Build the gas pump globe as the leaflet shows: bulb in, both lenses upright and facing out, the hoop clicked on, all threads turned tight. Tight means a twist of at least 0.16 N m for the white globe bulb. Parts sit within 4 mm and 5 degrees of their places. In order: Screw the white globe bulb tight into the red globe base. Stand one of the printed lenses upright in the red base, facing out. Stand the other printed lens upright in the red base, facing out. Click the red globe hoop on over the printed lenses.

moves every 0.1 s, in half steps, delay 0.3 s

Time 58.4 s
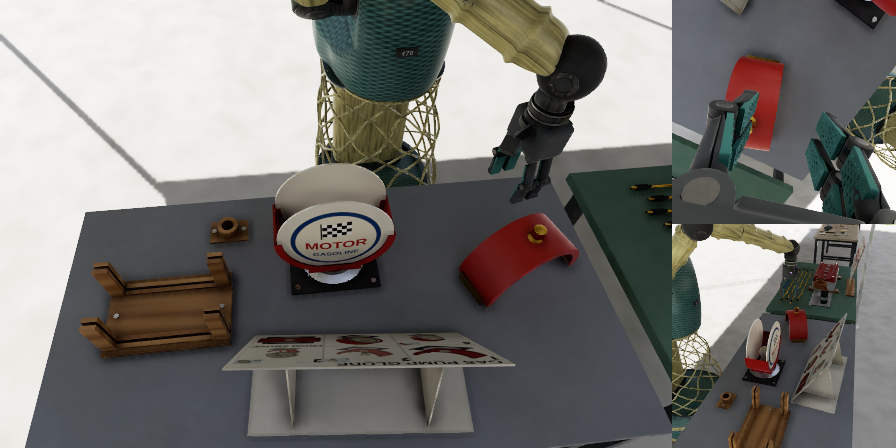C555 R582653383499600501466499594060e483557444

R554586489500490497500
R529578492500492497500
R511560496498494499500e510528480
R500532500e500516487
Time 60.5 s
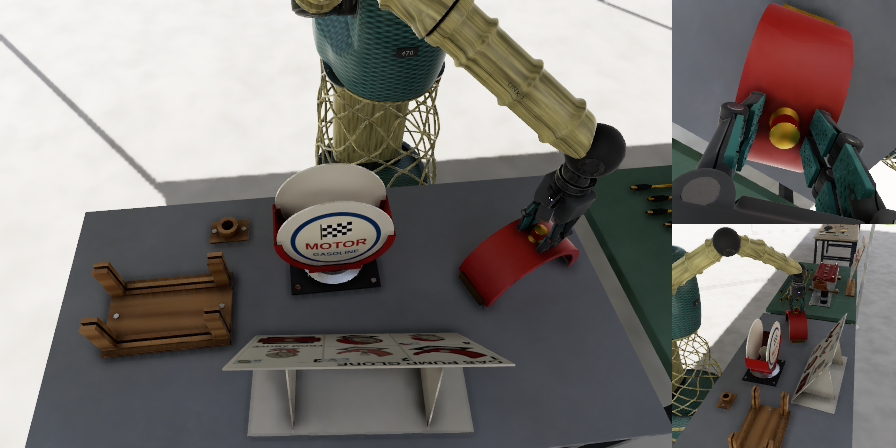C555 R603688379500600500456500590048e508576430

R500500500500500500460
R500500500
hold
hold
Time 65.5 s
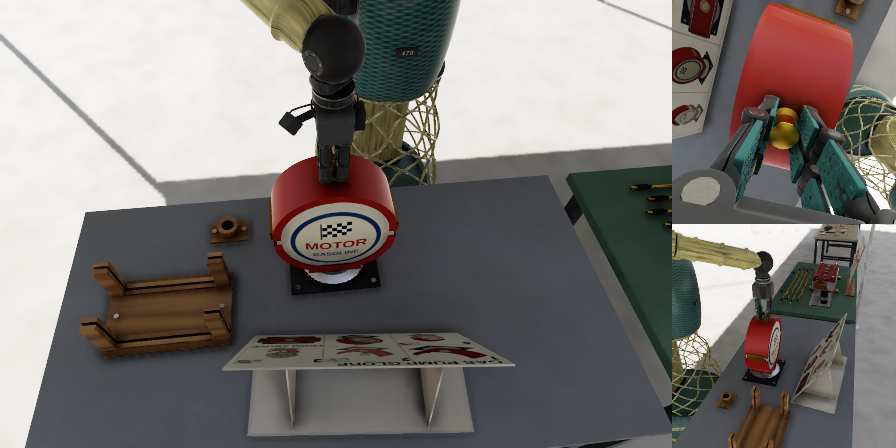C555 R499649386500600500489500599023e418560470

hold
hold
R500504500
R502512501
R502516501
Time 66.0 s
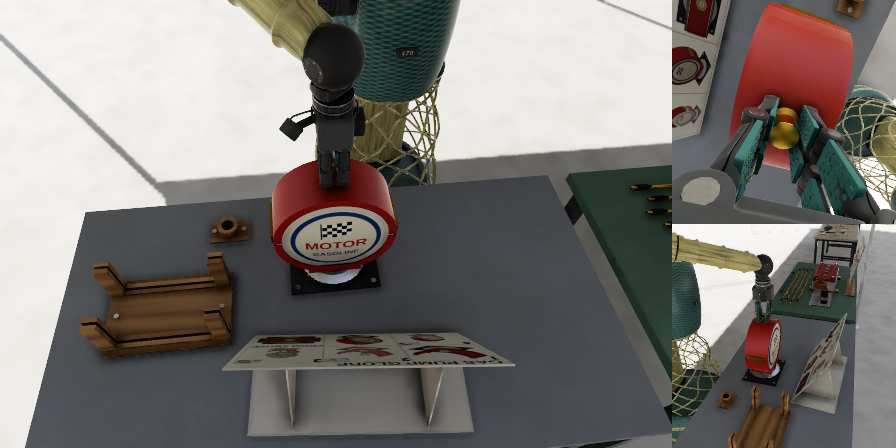C555 R499651386500600500489500599023e418561469

R502518501
R500524500
R500526500
R502526501
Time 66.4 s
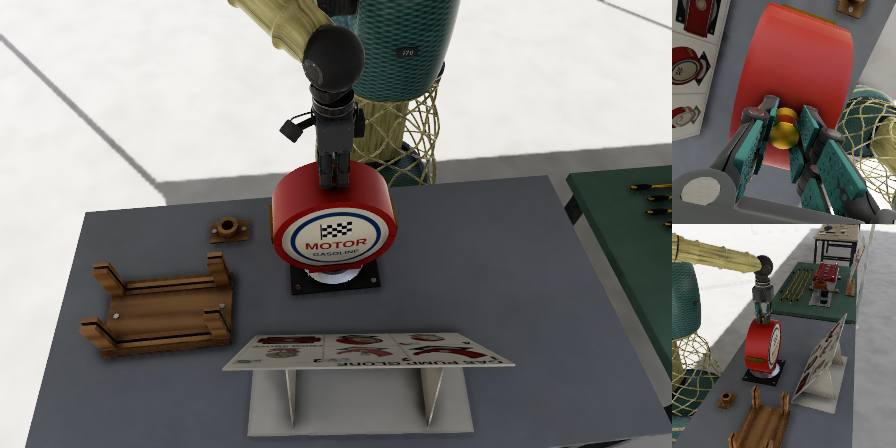C555 R499652386500600500489500599023e418561469

hold
hold
R502522501
R502520501
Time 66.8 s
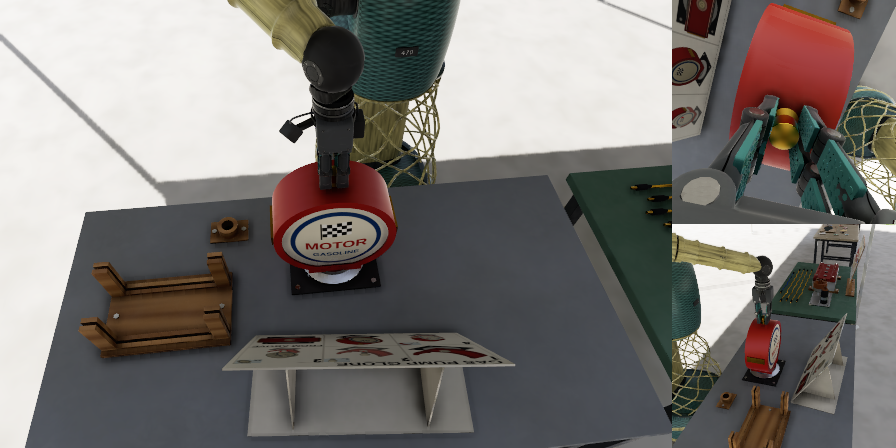C555 R499652386500600499489501599024e418561469

R502512501
R502504501
R502498501
R502492501
hold
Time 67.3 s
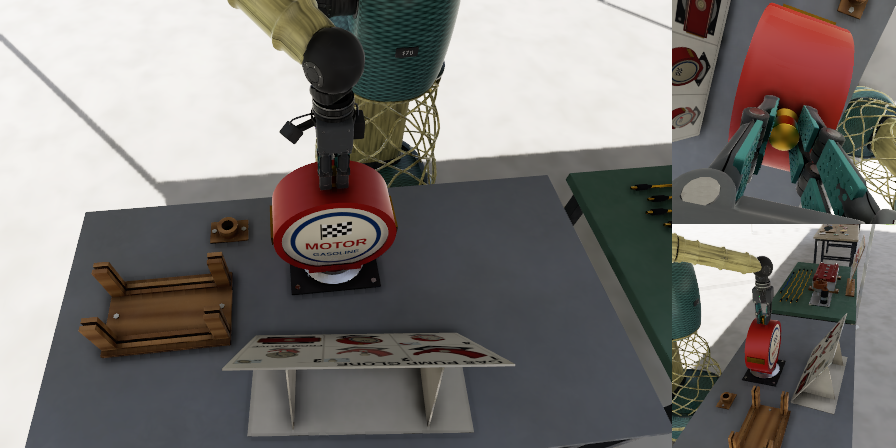C555 R499653386500600500489500599023e418561469

hold
R502496501500500500537
R502498501
R502500501
R500498500500500500524
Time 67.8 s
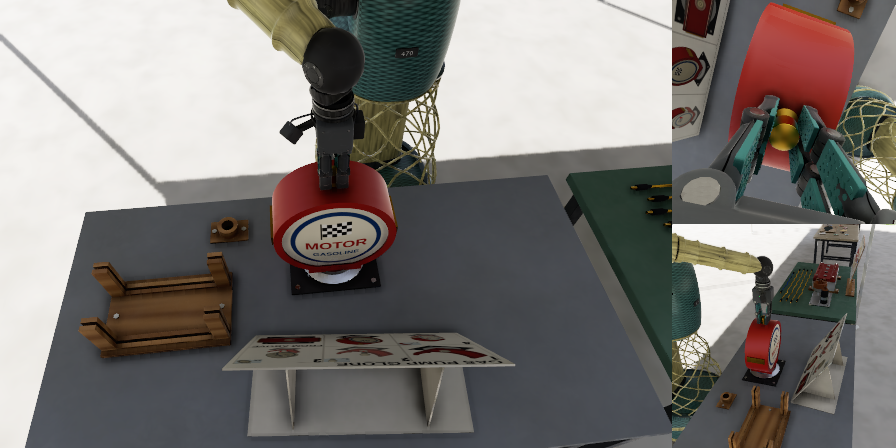C555 R499653386500600500489500599023e418561469

R500478500
R502454501e497494510
R503428502e498488516
R502412501e504482521
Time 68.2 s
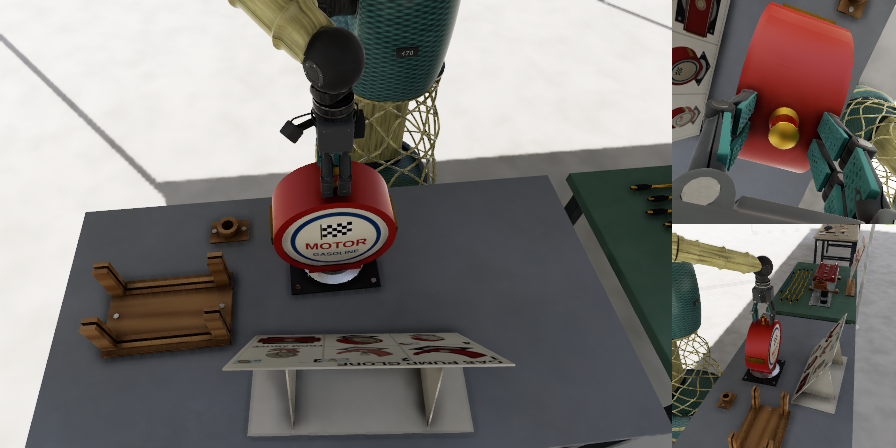C555 R499652386500600500489500599070e418561469

R500404500e509478525
R502408501e510478520
R502428501
R502450501
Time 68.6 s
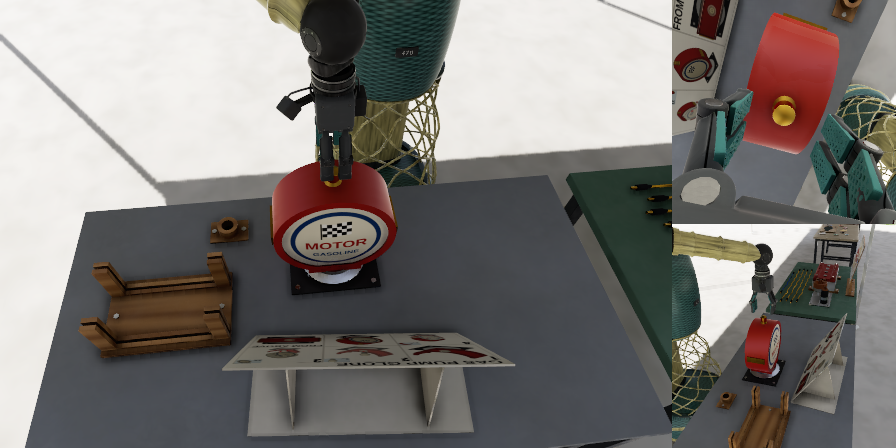C555 R499638386500600500489500599071e418558473

R500476500
R500492500
hold
hold
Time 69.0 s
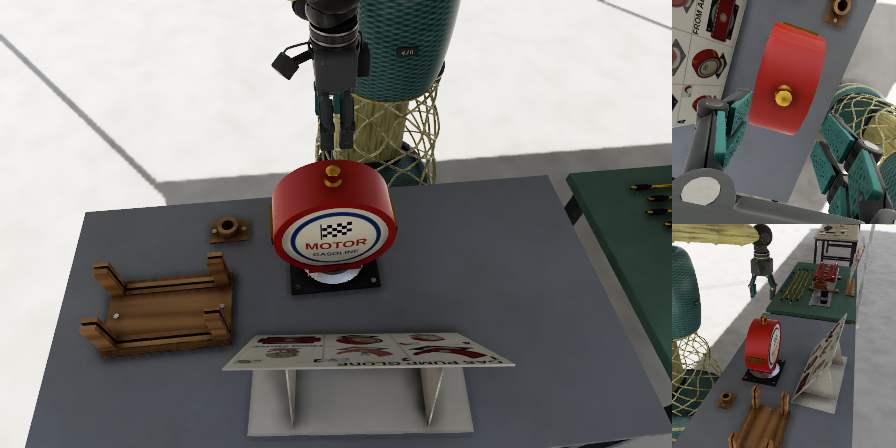C555 R499622386500600500489500599071e420554477

hold
hold
hold
hold
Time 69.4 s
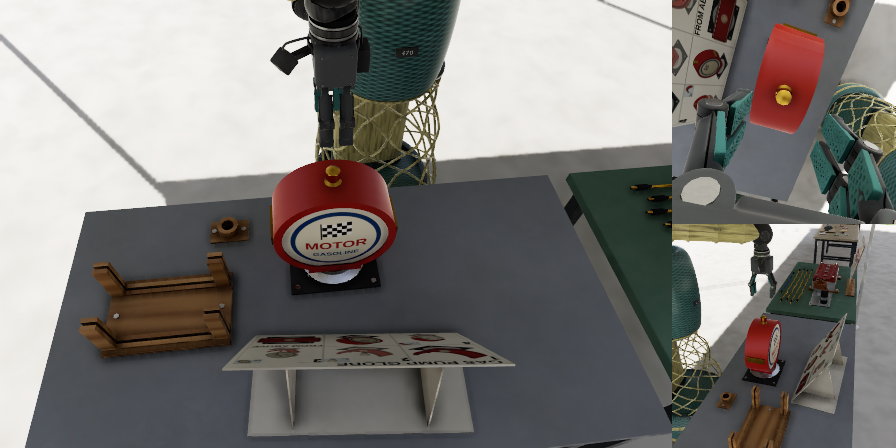C555 R499621386500600500489500599071e420554477

hold
hold
hold
hold
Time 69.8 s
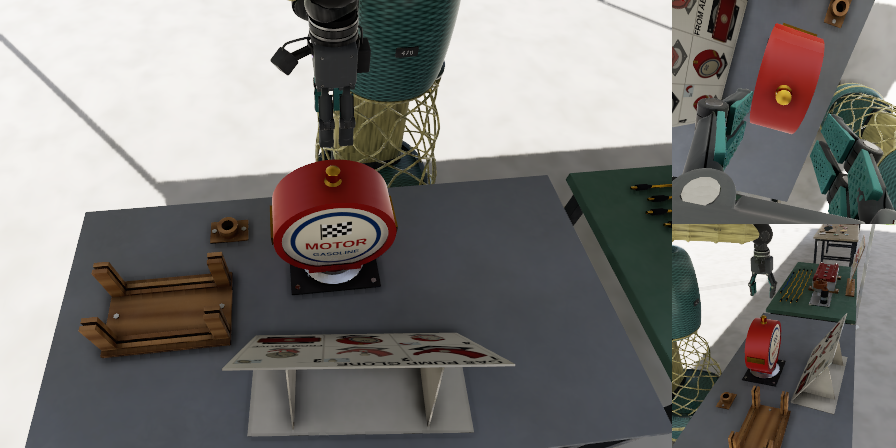C555 R499621386500600500489500599071e420554477

done
